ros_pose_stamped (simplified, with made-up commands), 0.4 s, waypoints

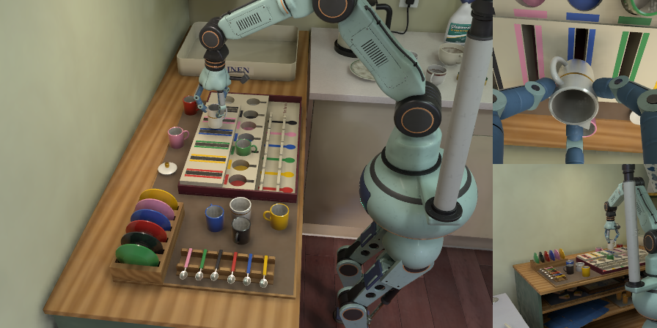R 562 -106 142, 5 -2 -100, 44 90 0, 41, tips 0 -29 146, 24 14 146, -25 14 146. Base. Camera 315 1126 940, 9 -77 -63, -99 -12 0
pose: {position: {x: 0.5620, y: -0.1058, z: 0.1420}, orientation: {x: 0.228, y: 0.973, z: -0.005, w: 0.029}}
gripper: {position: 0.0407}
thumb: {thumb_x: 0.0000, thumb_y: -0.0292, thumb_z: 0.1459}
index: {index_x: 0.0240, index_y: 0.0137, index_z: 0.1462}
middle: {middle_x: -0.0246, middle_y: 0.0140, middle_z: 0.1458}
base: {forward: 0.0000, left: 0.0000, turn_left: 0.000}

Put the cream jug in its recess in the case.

pose: {position: {x: 0.5147, y: -0.2096, z: 0.1431}, orientation: {x: 0.358, y: 0.933, z: -0.015, w: 0.029}}
gripper: {position: 0.0260}
thumb: {thumb_x: 0.0000, thumb_y: -0.0197, thumb_z: 0.1430}
index: {index_x: 0.0111, index_y: 0.0064, index_z: 0.1407}
middle: {middle_x: -0.0126, middle_y: 0.0060, middle_z: 0.1418}
base: {forward: -0.0001, left: 0.0000, turn_left: 0.000}
